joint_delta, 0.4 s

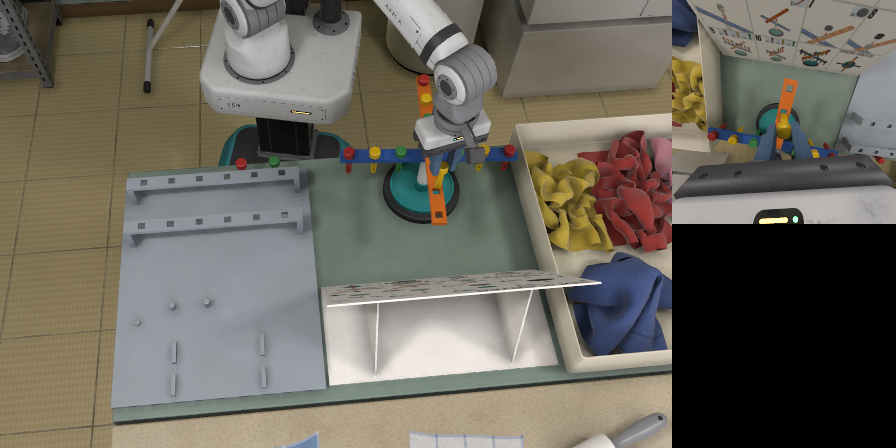R joints -46 26 79 0 75 19, 464 415 247, 0 0 -100, 44 -90 0, 21. Torso joints 470. Camera 1157 313 1208, -50 -6 -87, -13 99 1

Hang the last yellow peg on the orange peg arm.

R501506536502456498479
